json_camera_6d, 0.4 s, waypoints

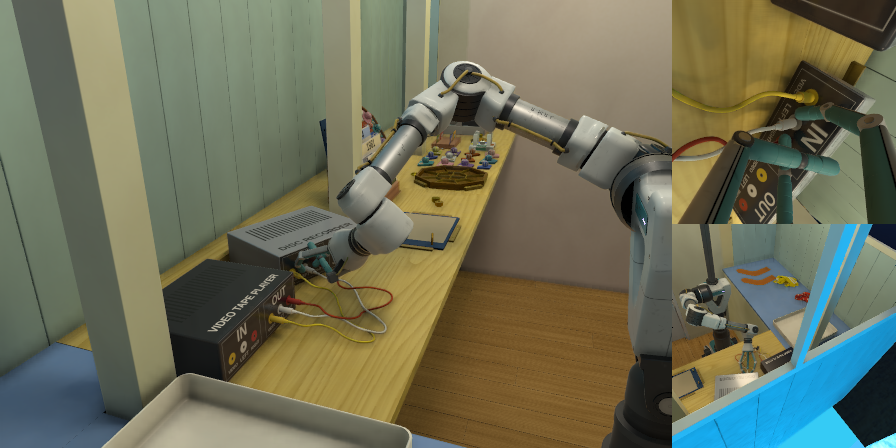R -54 105 1178, -49 34 80, -40 -90 14, 49, tips 0 52 156, 18 10 199, -17 11 199. Camera 553, -3 -93 -36
{"arm": {"position": [-0.054, 0.105, 1.178], "rotation": [-0.770, 0.252, -0.586, -0.402, -0.905, 0.140], "gripper": 0.049, "thumb": [0.000, 0.052, 0.156], "index": [0.018, 0.010, 0.199], "middle": [-0.017, 0.011, 0.199]}}

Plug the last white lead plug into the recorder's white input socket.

{"arm": {"position": [-0.048, 0.107, 1.174], "rotation": [-0.754, 0.249, -0.608, -0.421, -0.893, 0.157], "gripper": 0.049, "thumb": [0.000, 0.052, 0.157], "index": [0.018, 0.010, 0.199], "middle": [-0.017, 0.010, 0.199]}}
